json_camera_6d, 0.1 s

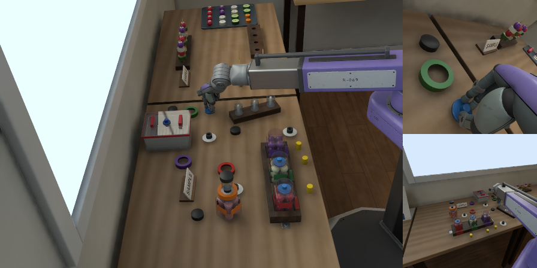R 32 -106 1768, 9 77 64, -40 -56 73, 11, tips 15 34 122, 24 62 123, 6 59 123, -8 31 78, -18 32 70. Base. Camera 1071, -9 -77 -64
{"arm": {"position": [0.032, -0.106, 1.768], "rotation": [-0.911, 0.318, -0.261, -0.402, -0.557, 0.727], "gripper": 0.011, "thumb": [0.015, 0.034, 0.122], "index": [0.024, 0.062, 0.123], "middle": [0.006, 0.059, 0.123], "ring": [-0.008, 0.031, 0.078], "little": [-0.018, 0.032, 0.070]}, "base": [0.000, 0.000, 0.000]}

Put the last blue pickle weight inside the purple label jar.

{"arm": {"position": [0.032, -0.105, 1.769], "rotation": [-0.911, 0.318, -0.261, -0.402, -0.557, 0.727], "gripper": 0.010, "thumb": [0.015, 0.033, 0.122], "index": [0.024, 0.059, 0.122], "middle": [0.006, 0.059, 0.123], "ring": [-0.008, 0.031, 0.077], "little": [-0.018, 0.032, 0.071]}, "base": [0.000, 0.000, 0.000]}
